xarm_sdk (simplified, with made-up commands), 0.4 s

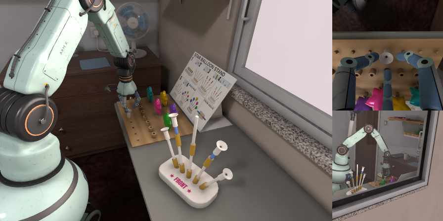R 440 148 71, 0 0 -100, 87 49 1, 42, tips 0 -29 147, 26 15 146, -25 14 146. Base. Camera -148 -546 652, 66 51 -56, 62 -78 3
arm.set_servo_cartesian([440.2, 147.6, 71.0, 179.7, 0.0, 119.2])
arm.set_gripper_position(251)
arm.move_thumb(0.0, -28.8, 146.6)
arm.move_index(25.5, 14.5, 146.4)
arm.move_middle(-24.8, 14.4, 146.3)
base.move(0.0, 0.0, 0.0)

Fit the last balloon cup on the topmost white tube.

arm.set_servo_cartesian([440.3, 147.6, 36.8, 179.7, 0.0, 119.2])
arm.set_gripper_position(253)
arm.move_thumb(0.0, -29.2, 146.8)
arm.move_index(26.3, 14.7, 146.3)
arm.move_middle(-24.9, 14.5, 146.2)
